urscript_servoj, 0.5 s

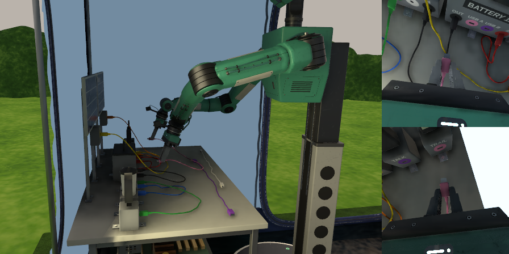R joints 32 34 -30 76 37 -70 15, 708 -383 87, 39 1 -92, 2 -100 0, 17. L joints 76 15 -114 87 -128 66 -74, 619 47 90, 36 11 -93, 30 -95 1, 17. Torso joints 801. Base. Camera 519 1385 509, -2 -98 -20, -100 2 2
servoj([0.5520, 0.5929, -0.5172, 1.3185, 0.6373, -1.2176, 0.2614]) # right
rq_move(216) # right
servoj([1.3307, 0.2705, -1.9852, 1.5107, -2.2299, 1.1509, -1.3001]) # left
rq_move(216) # left
set_torso([0.801])
set_base([0.000, 0.000, 0.0000])

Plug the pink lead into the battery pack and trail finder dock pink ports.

servoj([0.6488, 0.5353, -0.5548, 1.0571, 0.7303, -1.0934, -0.0379]) # right
rq_move(255) # right
servoj([1.2744, 0.1512, -1.9876, 1.2199, -2.1688, 0.9979, -1.5608]) # left
rq_move(255) # left
set_base([0.000, 0.000, -0.0004])
